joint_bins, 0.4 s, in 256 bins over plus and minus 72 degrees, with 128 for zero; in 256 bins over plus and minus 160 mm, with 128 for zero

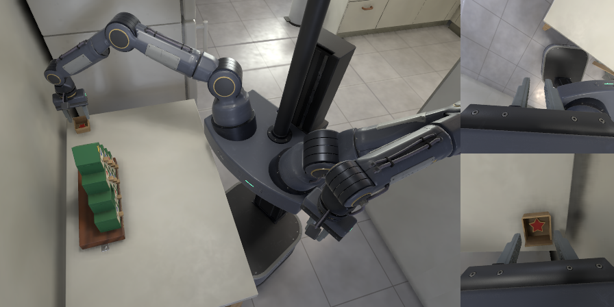R joints 45 55 -7 54 -9 57 -112, 443 -634 60, 0 0 -100, 92 -38 0, 55. L joints -46 -31 -42 130 -41 80 18, 236 322 295, 0 0 -100, 0 -100 0, 25. Torso joints 588. Base. Camera 637 374 1012, -45 -40 -80, -73 68 7

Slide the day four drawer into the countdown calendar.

128 131 128 127 128 126 128 157 128 128 128 128 128 128 128 58 128 128 128 128
